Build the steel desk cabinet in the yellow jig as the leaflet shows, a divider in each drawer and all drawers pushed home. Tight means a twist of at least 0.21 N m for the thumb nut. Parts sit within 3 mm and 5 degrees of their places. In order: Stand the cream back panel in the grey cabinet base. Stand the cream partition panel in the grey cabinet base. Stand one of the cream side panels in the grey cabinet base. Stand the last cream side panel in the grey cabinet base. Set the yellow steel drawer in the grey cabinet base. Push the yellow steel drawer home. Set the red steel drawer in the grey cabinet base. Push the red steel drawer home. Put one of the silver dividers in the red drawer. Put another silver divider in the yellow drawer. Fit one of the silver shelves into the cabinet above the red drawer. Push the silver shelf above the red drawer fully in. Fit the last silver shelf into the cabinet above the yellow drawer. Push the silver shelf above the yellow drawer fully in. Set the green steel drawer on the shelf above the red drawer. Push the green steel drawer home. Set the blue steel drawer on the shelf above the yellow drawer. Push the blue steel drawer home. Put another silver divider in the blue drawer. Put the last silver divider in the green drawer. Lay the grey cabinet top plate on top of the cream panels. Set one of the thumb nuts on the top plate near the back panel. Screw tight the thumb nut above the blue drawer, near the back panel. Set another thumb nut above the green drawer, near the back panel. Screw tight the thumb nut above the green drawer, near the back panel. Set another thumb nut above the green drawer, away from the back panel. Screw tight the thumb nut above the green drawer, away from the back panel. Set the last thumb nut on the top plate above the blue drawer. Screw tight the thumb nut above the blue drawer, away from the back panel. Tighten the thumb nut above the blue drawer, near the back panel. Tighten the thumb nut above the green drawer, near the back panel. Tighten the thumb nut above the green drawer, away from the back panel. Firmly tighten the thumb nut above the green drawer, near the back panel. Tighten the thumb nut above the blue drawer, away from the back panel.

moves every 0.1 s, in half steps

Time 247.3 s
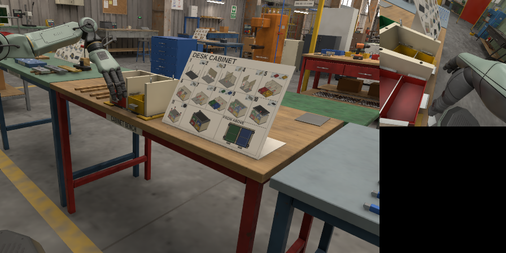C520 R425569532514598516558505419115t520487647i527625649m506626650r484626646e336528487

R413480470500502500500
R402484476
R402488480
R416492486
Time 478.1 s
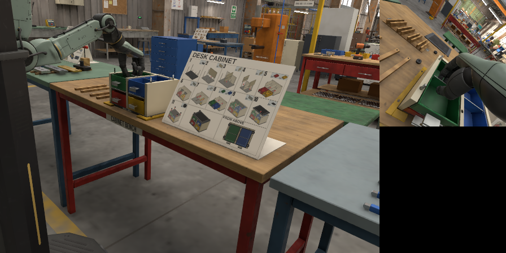C520 R436562565508600504564492576015t519539648i530573650m508574650r487548579e366532471

R496446501t500493500i501508500m500507500
R477430507500496500500t500490500i500510500m500510500
R449430512498492500500t500489500i500510500m500510500
R420454516496488501500t500489500i500510500m500510500
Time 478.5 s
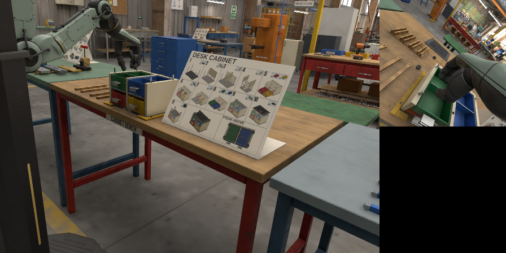C520 R431548566508600504562491578036t519529648i531583650m508584650r487548579e369532473

R396482520496482503500t500489500i500511500m500510500
R388502522496480503500t500489500i500511500m500511500
R388514520496480503500t500489500i500511500m500511500
R388522520497480505500t500489500i500510500m500511500
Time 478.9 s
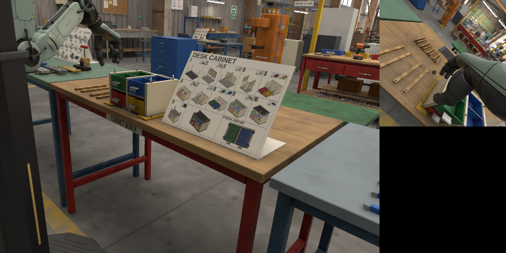C520 R407547571507600503551494586064t519515649i531598650m508598650r487548579e370532468

R388526520497478505500t500489500i500510500m500511500
R387528518497478505500t500489500i500510500m500510500
R389530518497480505500t500489500i500511500m500510500
R389532518497480505500t500489500i500511500m500510500
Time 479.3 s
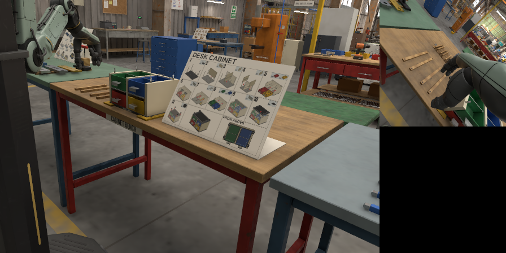C520 R383552575506600501537497593092t519500649i531612650m508612650r487548579e374532466

R389532516497478507500t501490500m500511500
R391534513499478504500t501490499i500509499m500511499
R391534513499478504500i500507499
R388534512501480504500t500497499
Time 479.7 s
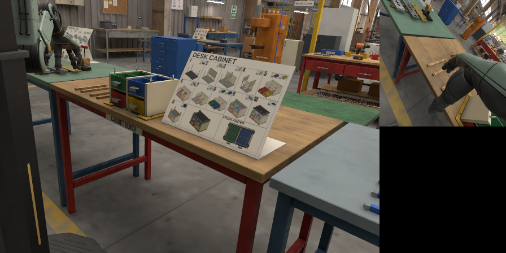C520 R358559578504600500522499598115t520488648i531625649m508625650r487548579e377532470

R390534509503480504500m500501500
R398534508503480504500
R413528505503484504500
R447516502503490504500
